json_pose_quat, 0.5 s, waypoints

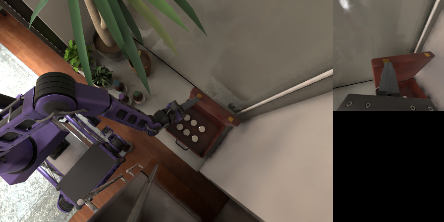R 419 627 317, 28 89 -36, 95 -30 0, 0. Camera 444 390 1154, -11 14 -98, 77 64 0
{"arm": {"position": [0.419, 0.627, 0.317], "rotation": [0.335, -0.667, -0.486, -0.455], "gripper": 0.000}}

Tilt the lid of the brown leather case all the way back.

{"arm": {"position": [0.417, 0.676, 0.319], "rotation": [0.340, -0.663, -0.483, -0.460]}}
